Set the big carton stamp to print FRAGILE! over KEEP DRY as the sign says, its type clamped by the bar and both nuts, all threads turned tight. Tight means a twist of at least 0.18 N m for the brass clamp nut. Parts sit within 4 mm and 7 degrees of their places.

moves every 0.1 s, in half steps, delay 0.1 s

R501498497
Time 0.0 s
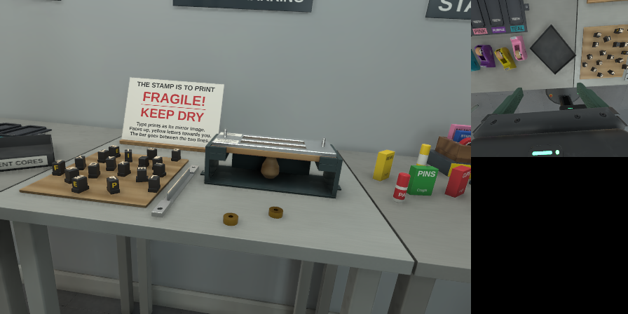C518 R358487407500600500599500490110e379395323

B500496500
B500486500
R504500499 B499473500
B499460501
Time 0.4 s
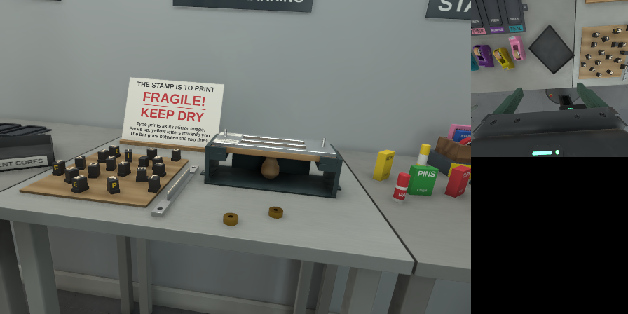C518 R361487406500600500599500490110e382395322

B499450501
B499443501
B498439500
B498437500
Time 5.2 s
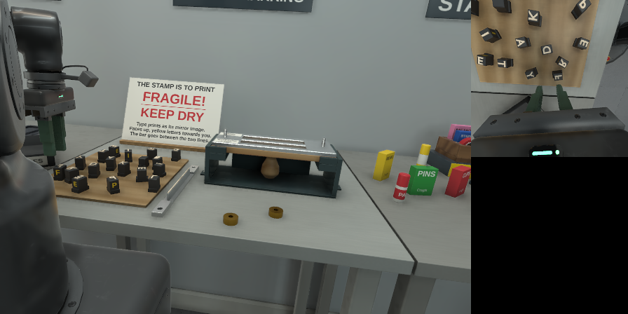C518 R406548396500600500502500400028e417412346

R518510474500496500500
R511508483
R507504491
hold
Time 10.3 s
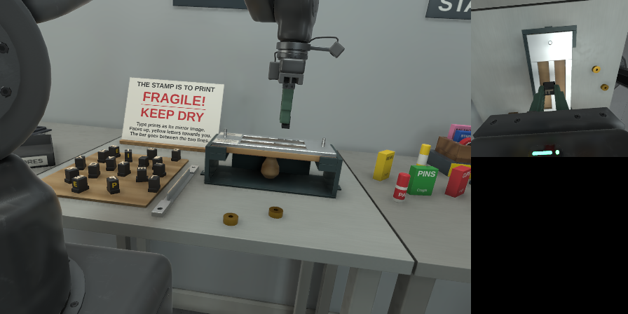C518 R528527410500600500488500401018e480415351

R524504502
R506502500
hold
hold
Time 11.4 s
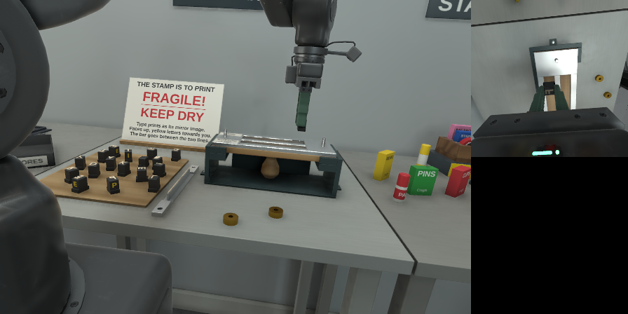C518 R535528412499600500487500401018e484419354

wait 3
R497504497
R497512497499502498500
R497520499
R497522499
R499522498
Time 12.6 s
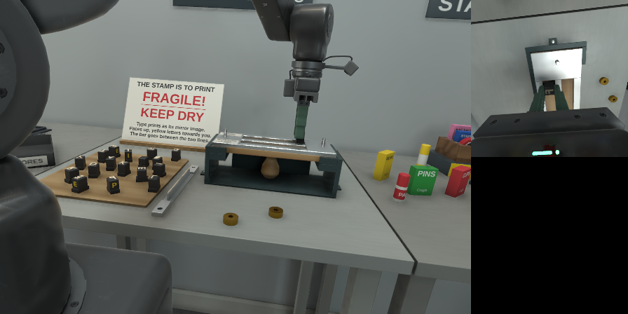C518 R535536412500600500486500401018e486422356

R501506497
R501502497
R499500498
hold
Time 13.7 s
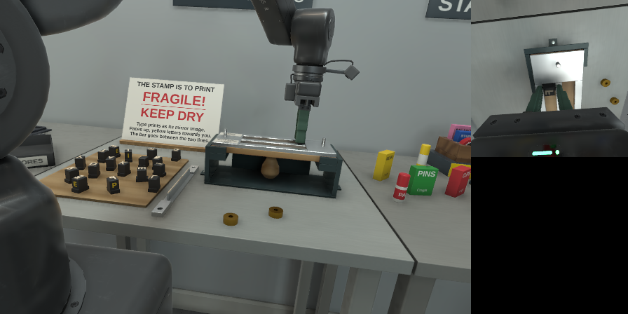C518 R536537411500600500486500401027e486422357

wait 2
R497490499
R497480499
R496460499502498499500
R491448499502496499500
R473452503500490500500
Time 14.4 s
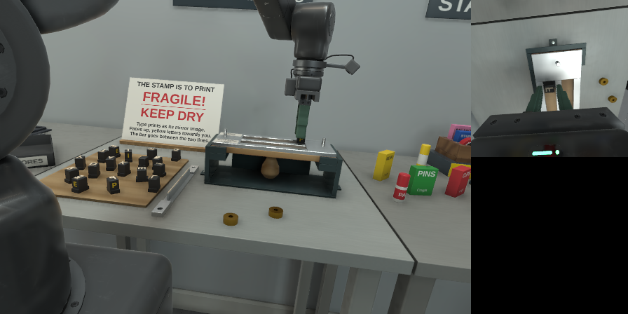C518 R536533412500600500487500401027e485420355

R454466508500482500500
R433482513500472500500
R415492517500464500500
R401498520500458500500
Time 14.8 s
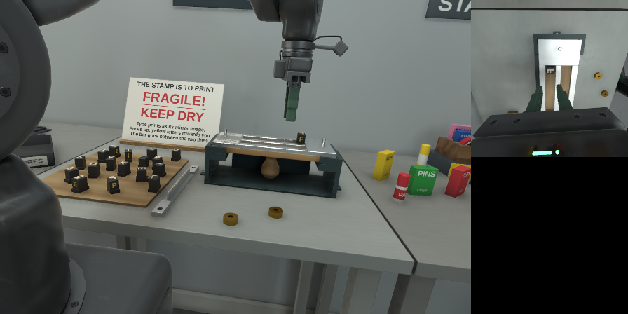C518 R527526413500600501500501400027e479416352

R397498520500456500500
R397498520500456500500
R399500519500456500500
R399498521501456502500
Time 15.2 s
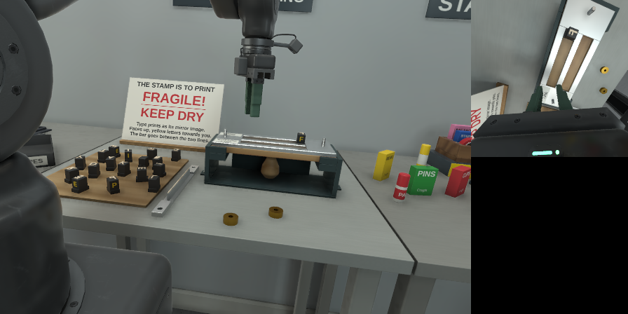C518 R505526418501600500532500405027e468413353

R397500522501456502500
R397502522500458500500
R399508519500458500500
R399526519500456500500
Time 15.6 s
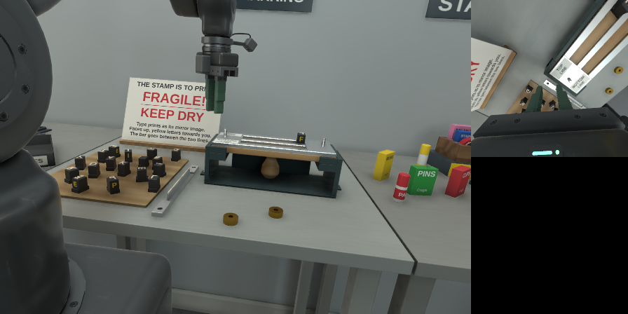C518 R486526422500600500557500418027e457412353

R399546521501456502500
R399566521499458503500
R405576519500460500500
R419576516500464500500
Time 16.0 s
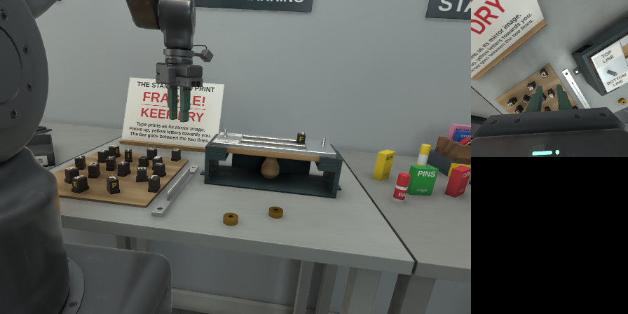C518 R461536428500600500583500444027e447416360

R436564512501472502500
R462542507501484502500
R482522502503492501500
hold
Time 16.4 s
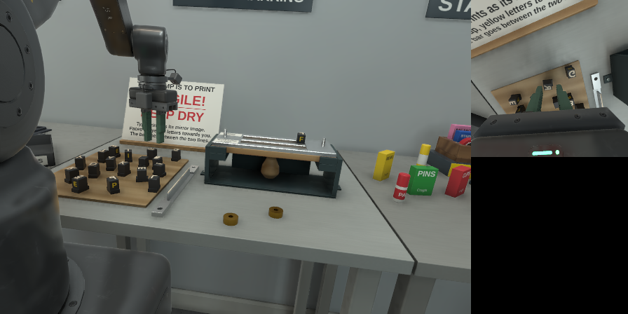C518 R448549431500600500592500462027e439424367

hold
R501498497500500500500
hold
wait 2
R504498499
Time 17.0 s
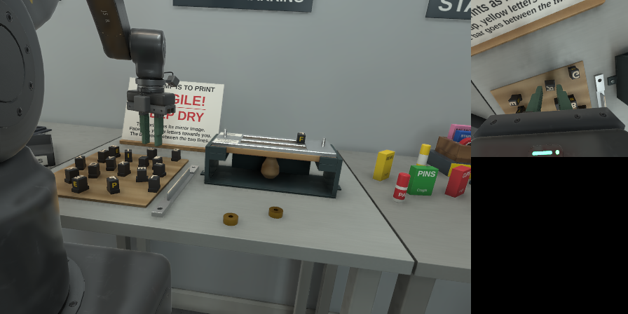C518 R447551431500600500593500464027e439424368

hold
hold
hold
R502506499
R502516499
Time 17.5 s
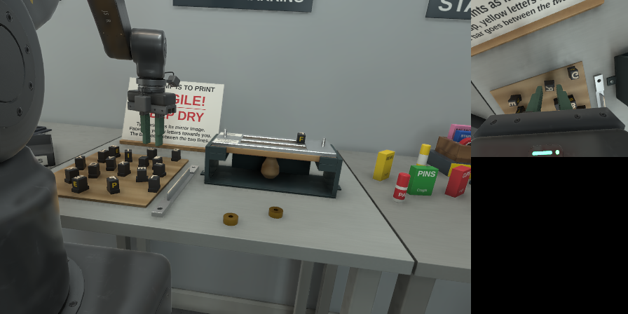C518 R447551431500600500593500464027e439424368

R501524497
R501526497
R501522497
R502514499
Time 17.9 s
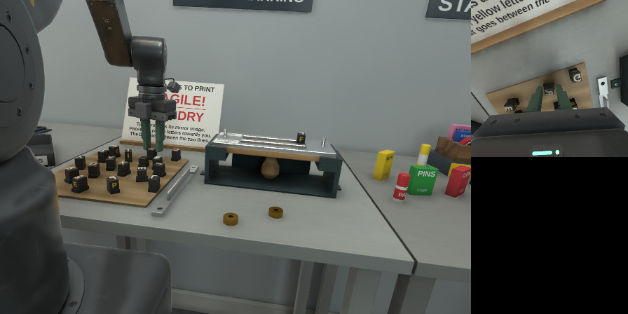C518 R447555431500600500593500464027e439427370

R499506498
R499502498
hold
R501498497500500500484
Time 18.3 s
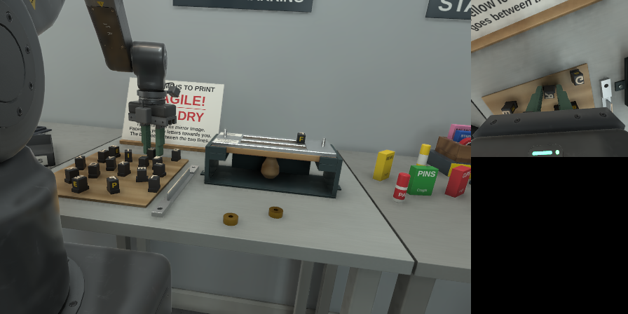C518 R447557431500600500593500464027e439428372

hold
hold
hold
hold
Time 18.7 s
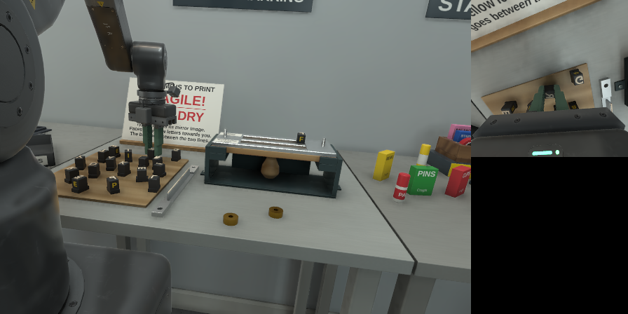C518 R447557431500600500593500464018e439428371

hold
hold
R500500500500500500504
hold
hold
R501500497
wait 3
R501492497
R501482497
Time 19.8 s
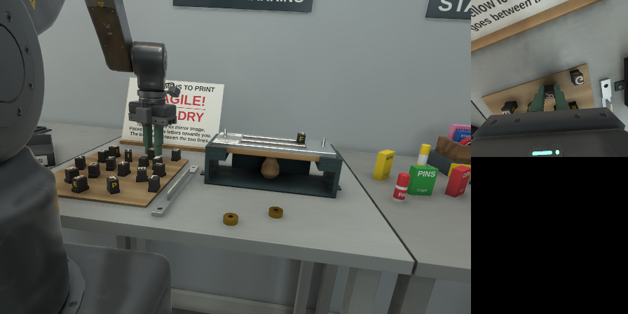C518 R447557431500600500593500464018e439428372

R499462498
R502446499500498500500
R515436495500492500500
R533434491500482500500
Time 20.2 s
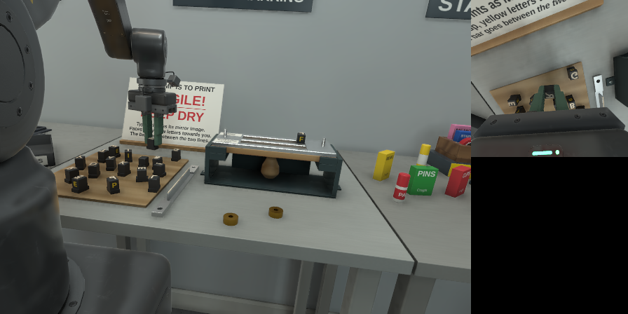C518 R448549431500600500594500465018e439424368

R559434486500464500500
R583434481498448501500
R602436477498438501500
R610440474500434500500
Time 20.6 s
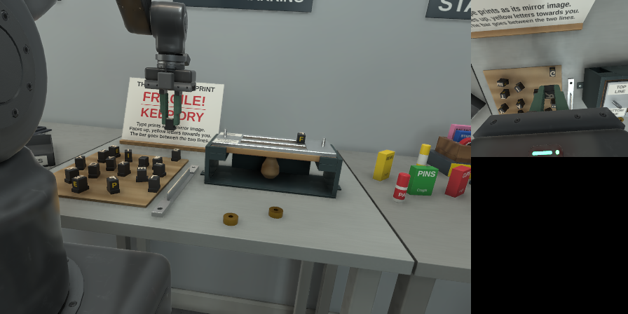C518 R462535428499600500600501495018e446416360

R613454471500432500500
R613472472499430498500
R611488473499430498500
R611498473500430500500
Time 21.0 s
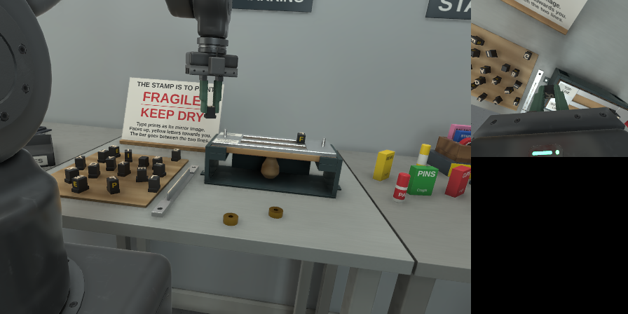C518 R486526422500600500590501544018e458412354

R611500473502430499500
R611498473502430499500
R610498474499430498500
R608500474499432498500
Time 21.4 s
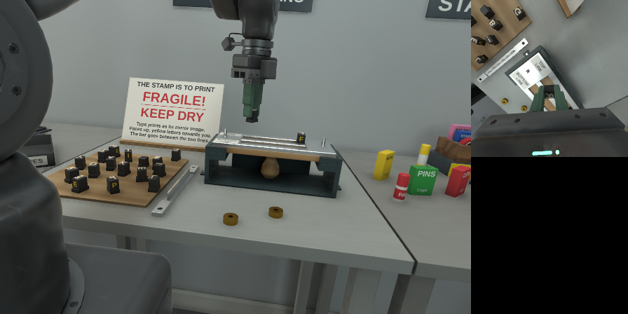C518 R511526417499600500556501583018e469413353

R594504477500440500500
R576506480502452499500
R547508488501470497500
R521510493499484498500
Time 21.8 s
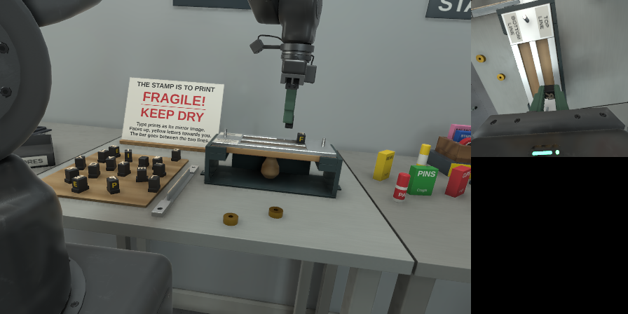C518 R530528412500600500519500598018e480417353

R506506498
hold
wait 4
R495498498
hold
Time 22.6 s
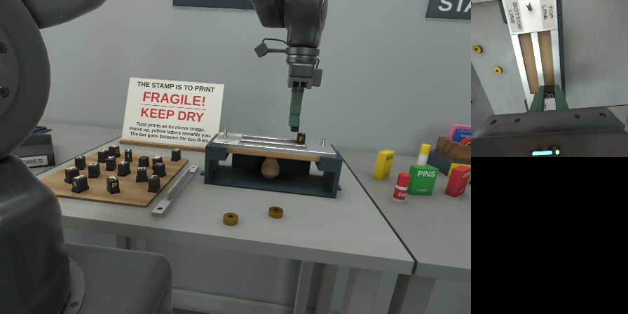C518 R532529412500600499515501599018e482418354

hold
R497498499
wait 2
R497504499
R497510499
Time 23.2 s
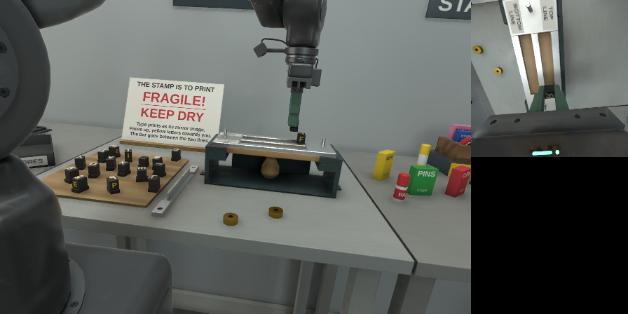C518 R531529412500600499515501599018e482418354

R497516499503500501500
R499520498
R499522498
R499520498
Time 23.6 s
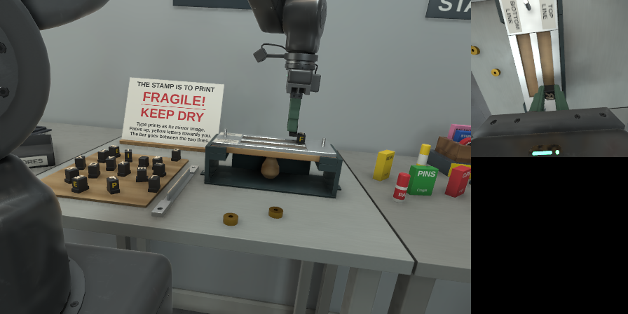C518 R531532412500600500515500599018e483419355

R499514498
R501510497
R501508497
R499506498
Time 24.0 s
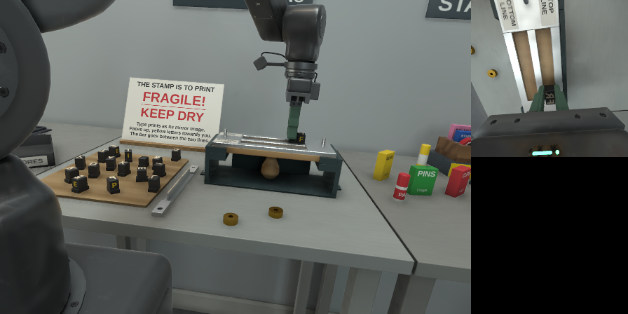C518 R531536412500600500515500599018e484421356

R499502498
R499500498499500498500
hold
hold
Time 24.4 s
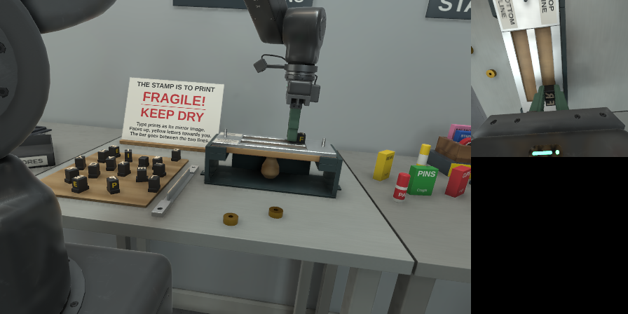C518 R532537412500600500515500599018e484421357

R499500498500500500510
R499500498500500500509
hold
hold
hold
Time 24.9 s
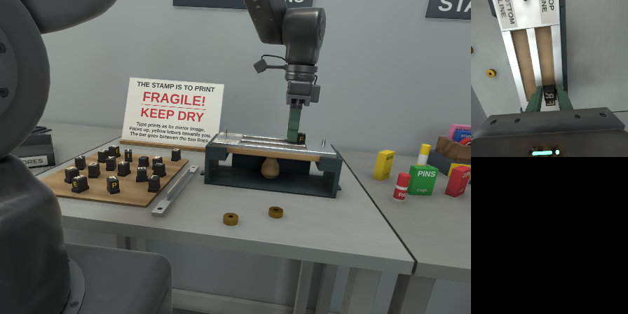C518 R532537412500600500515500599028e484421357

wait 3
R497488499
R497478499
R493464498
R487456498
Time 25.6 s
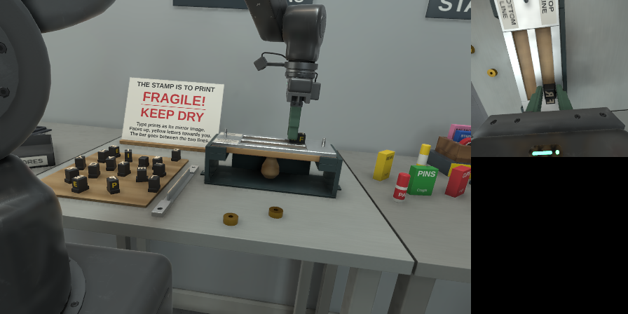C518 R532535412500600500515500599027e483420356

R465466498500498500500
R441484495500494500500
R416494496500492500500
R397496496500492500500
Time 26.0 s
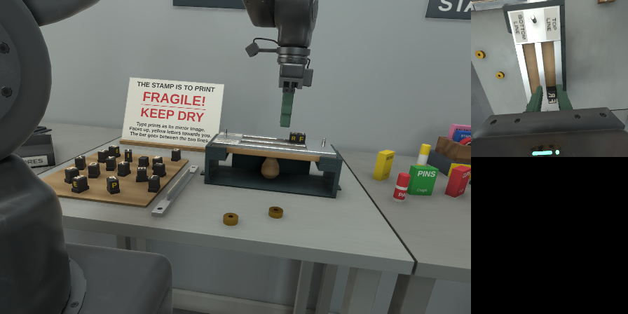C518 R527529412500600500513500599027e478416353

R388498495500492500500
R387498493500492500500
R387498493500492500500
R387498493500492500500
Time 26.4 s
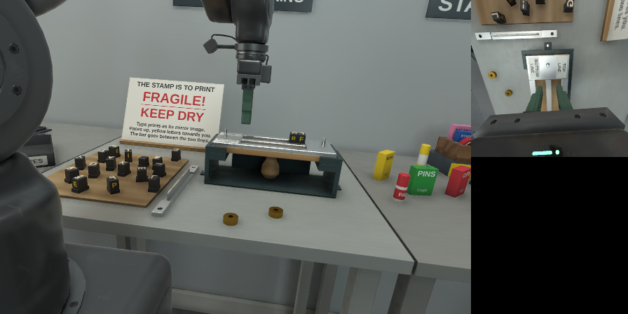C518 R502529411501600500507500600027e466410350

R388500495501492502500
R388500495501492502500
R388498495501490502500
R387500493500490500500
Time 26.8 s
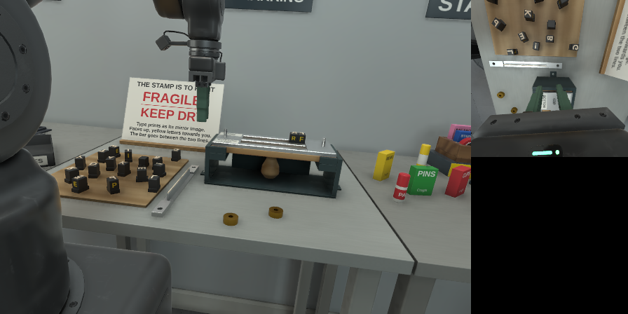C518 R478529410500600500501500600027e455407346

R387508493500492500500
R388522495499492503500
R390546495499492503500
R392570494500492500500
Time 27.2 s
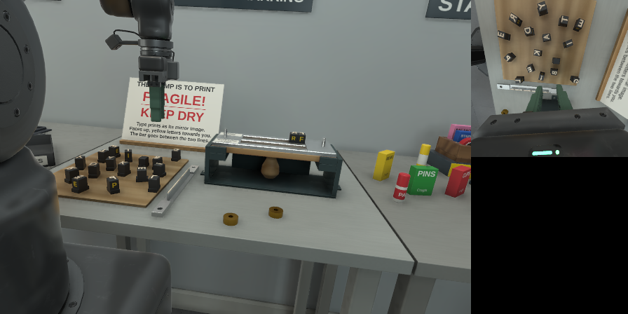C518 R453531409500600500494500600027e443406345

R405578496500492500500
R427574496501494502500
R454552497
R478528497501498502500
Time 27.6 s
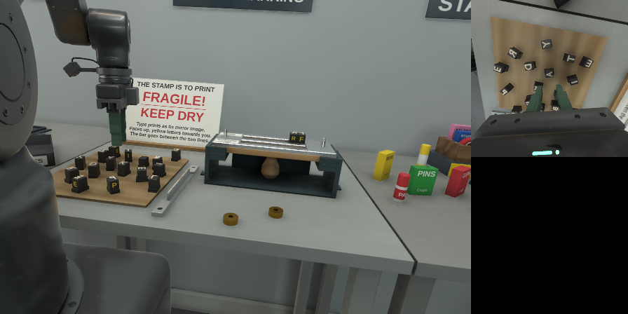C518 R433547409501600500488500599027e431413354

R493508498
hold
R501498497
hold
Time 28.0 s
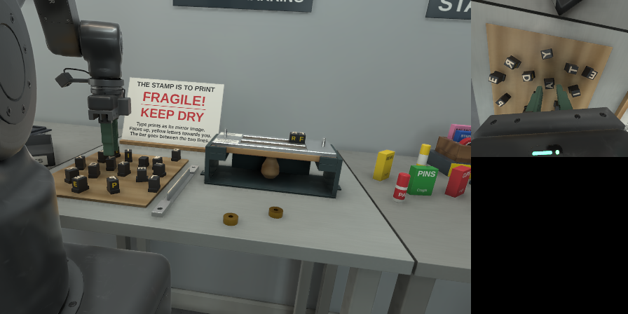C518 R430551408500600500488500599027e429416356

hold
hold
R504500499
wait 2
R501498497
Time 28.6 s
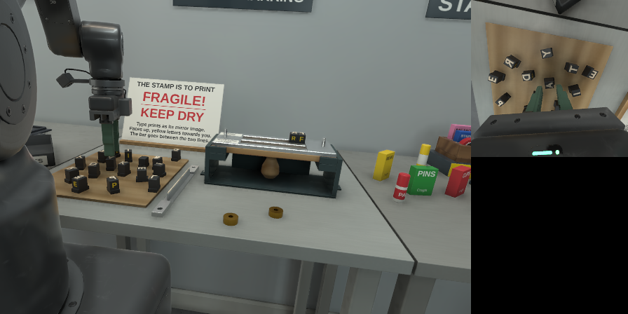C518 R430551408500600500488500599027e429416356

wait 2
R501506497
R501514497
R501522497
R501524497
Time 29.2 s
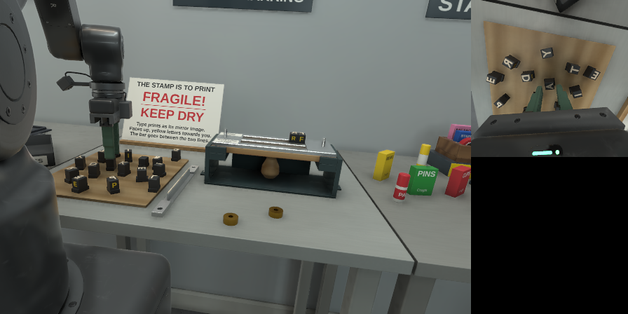C518 R430553408500600500488500599027e429416357

R501522497
R501516497
R500508500
hold
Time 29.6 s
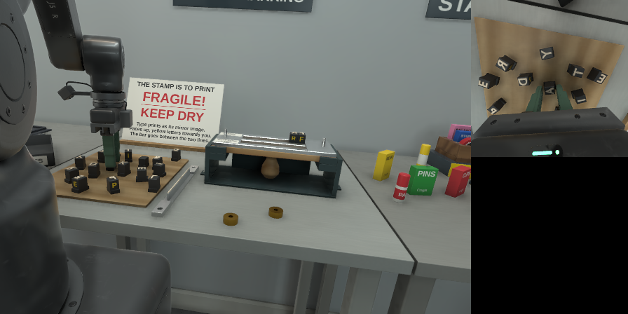C518 R430557408500600500488500599027e428419360

hold
R501498497502500499484
hold
R501498497500500500500
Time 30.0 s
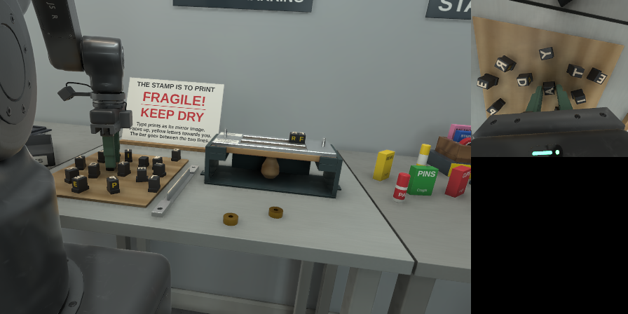C518 R430558408500600500488500599027e428420361

hold
hold
hold
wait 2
R499488498500500500504
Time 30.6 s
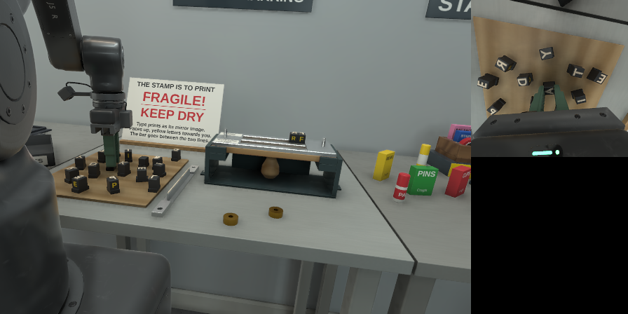C518 R430557408500600500488500599018e428419361

R501472497
R502444499
R504422499500504500500
R516410498500518500500
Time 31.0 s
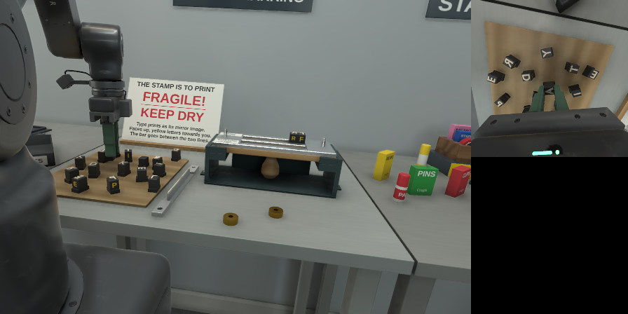C518 R430549409500600500488500599018e429416357

R534410501500534500500
R558416501500554500500
R575426501500572500500
R584454502500584500500
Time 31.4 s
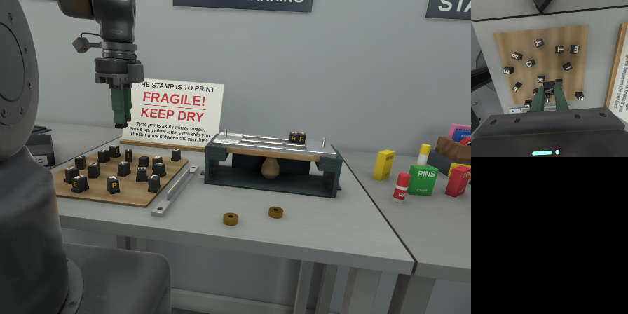C518 R437533409500600500512500599018e436407345

R586480503500588500500
R588496503499588498500
R588498503499588498500
R587500501500588500500
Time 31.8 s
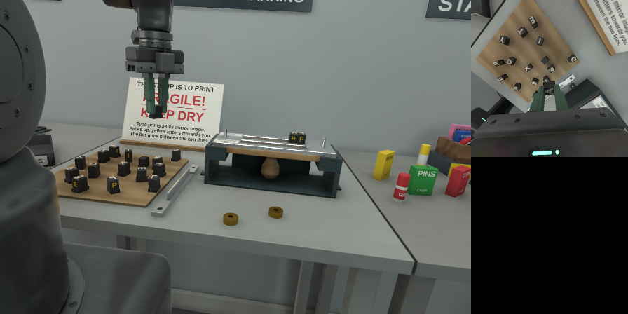C518 R458526410500600500575500566018e445405342

R585500501500588500500
R585498501499588498500
R586498503499588498500
R587498501500588500500
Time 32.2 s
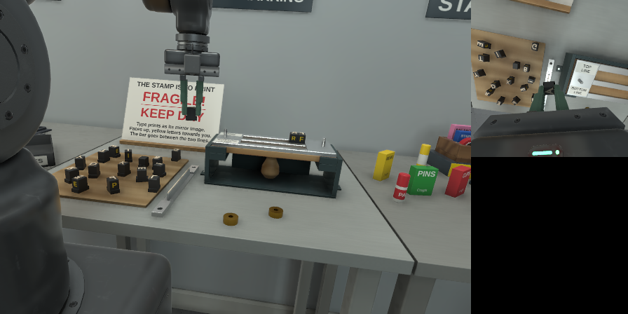C518 R477526411500600500600500506018e453406345

R587498501502588499500
R585498501501588497500
R586498503499588498500
R585500501500588500500
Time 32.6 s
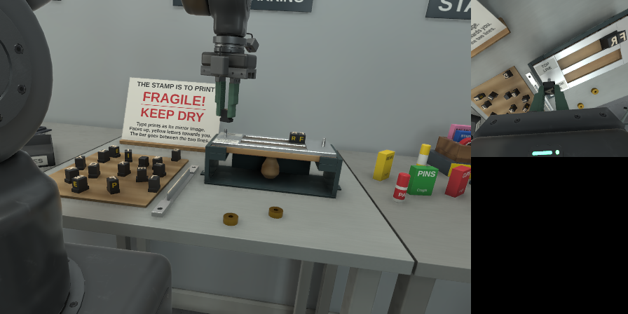C518 R496526411500600500582500443018e462408347

R585500501500588500500
R585498501499586498500
R584500502499586498500
R575502501500578500500
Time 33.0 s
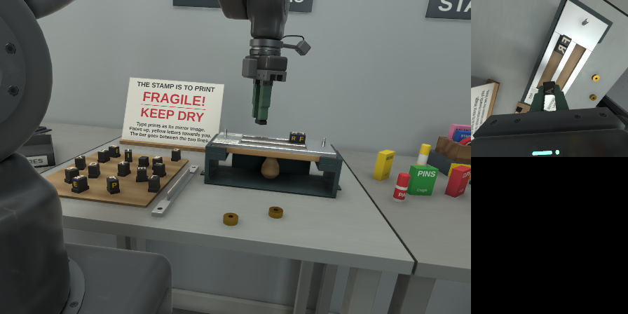C518 R514526412500600499531500405018e471412350

R564506501502566499500
R540510500501544497500
R519510500499522498500
R506506498
